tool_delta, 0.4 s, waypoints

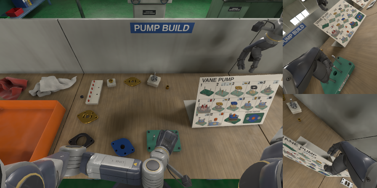R 493 401 453, 1 88 -47, -2 47 88, 40, tips 15 20 124, 24 75 125, 6 74 125, -10 40 66, -21 39 60. L 134 608 177, 16 95 28, -47 33 -82, 0, tips 21 -44 81, 17 -48 124, 6 -44 75, -10 -40 66, -22 -39 60. Base. Head 0 53. Camera 705, 0 80 60, 100 0 0

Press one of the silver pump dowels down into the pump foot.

R500500500500500500501t500501500i500500500m500500500r500500500l500500500 L500505513500500501500t500500500i499497501m500500501r500500500l500500500 B500500500
